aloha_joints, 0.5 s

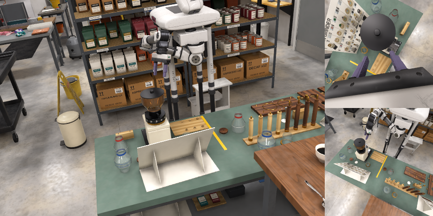R joints 107 109 -61 112 -78 99 -119, 552 -330 462, 21 -26 -94, -77 -64 0, 60. Torso joints 690. Base. Camera 2148 -609 1117, -87 14 -48, 23 97 -12
[1.871, 1.909, -1.059, 1.953, -1.353, 1.725, -2.083, 0.55, 0.690, 0.000, 0.000, 0.000]

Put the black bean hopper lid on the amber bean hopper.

done
